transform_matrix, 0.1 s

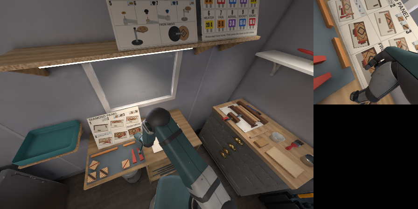R 406 427 88, 22 3 -98, 47 87 13, 41, tips 15 8 125, 15 85 125, 6 44 74. Base. Camera 20 191 942, 69 15 -70, 21 -98 0
matrix: -0.856 0.469 0.217 0.406 0.485 0.874 0.028 0.427 -0.176 0.129 -0.976 0.088; gripper: 0.041; thumb: 0.015 0.008 0.125; index: 0.015 0.085 0.125; middle: 0.006 0.044 0.074
base: 0.000 0.000 0.000

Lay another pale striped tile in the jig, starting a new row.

matrix: -0.896 0.401 0.192 0.371 0.414 0.910 0.030 0.467 -0.162 0.106 -0.981 0.088; gripper: 0.042; thumb: 0.015 0.008 0.124; index: 0.015 0.086 0.125
